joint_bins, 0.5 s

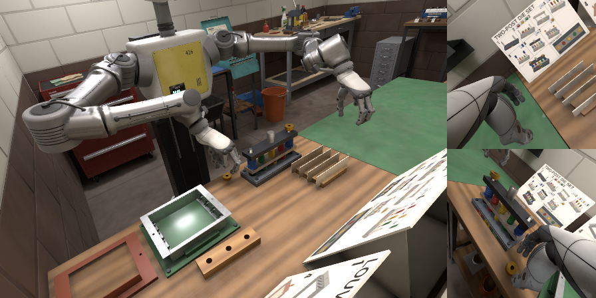R joints 70 58 -71 126 -131 69 -113, 505 -96 56, 0 0 -100, 92 38 0, 45, tips 14 20 134, 26 81 136, 7 81 135, -11 44 71. L joints 53 70 -51 114 55 -67 52, 677 321 132, 0 0 -100, -99 11 0, 60, tips 12 -13 134, 25 -88 136, 7 -89 135, -11 -43 71. Torso joints 710. Base. Camera 1066 -433 534, -73 44 -53, 58 80 -13

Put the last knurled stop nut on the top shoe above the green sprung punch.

124 126 125 126 121 126 129 111 128 128 128 128 128 128 128 128 128 128 128 128 128 128 128 128 128 128 128 148 128 128 128 128 128 128 128 128 128 128 128 128 128 128 128 128
